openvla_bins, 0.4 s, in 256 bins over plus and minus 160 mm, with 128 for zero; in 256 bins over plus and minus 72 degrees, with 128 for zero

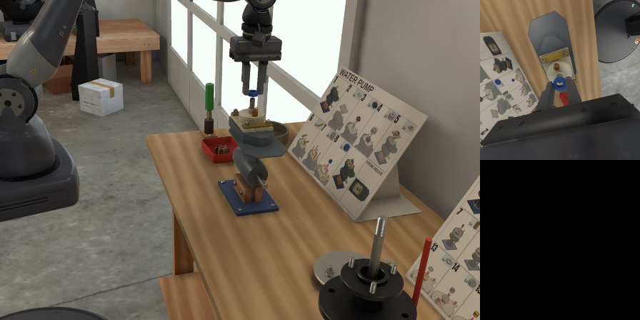R 31 -167 1290, -5 90 43, -95 9 -30, 25. Base. Camera 700, 4 -90 -43

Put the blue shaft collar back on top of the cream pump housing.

128 130 128 128 128 128 1 128 128 128
